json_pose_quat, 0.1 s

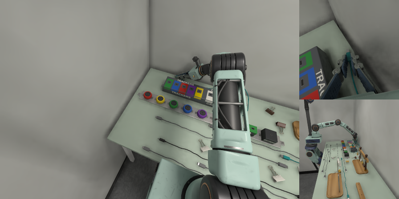R 719 229 24, 21 67 -71, 96 -29 0, 12. Base. Camera -13 163 724, 53 22 -82, 38 -92 0
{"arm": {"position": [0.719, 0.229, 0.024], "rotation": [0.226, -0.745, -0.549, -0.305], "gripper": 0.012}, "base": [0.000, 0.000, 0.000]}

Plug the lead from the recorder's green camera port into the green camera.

{"arm": {"position": [0.715, 0.228, 0.035], "rotation": [0.223, -0.747, -0.550, -0.300], "gripper": 0.000}}
